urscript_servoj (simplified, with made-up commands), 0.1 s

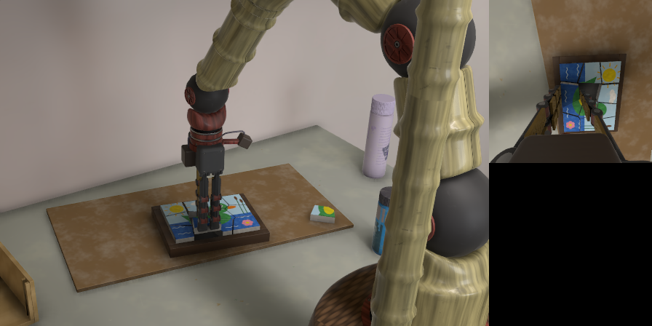R joints 6 20 42 83 0 35 -73, 602 -56 77, 1 0 -100, 92 -39 1, 40. Torso joints 360. Camera -343 728 851, 64 -61 -47, -67 -74 4
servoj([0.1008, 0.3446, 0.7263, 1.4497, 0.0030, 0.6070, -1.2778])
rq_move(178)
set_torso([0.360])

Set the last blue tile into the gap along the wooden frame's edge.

servoj([0.1022, 0.3473, 0.7287, 1.4496, 0.0032, 0.6020, -1.2794])
rq_move(189)
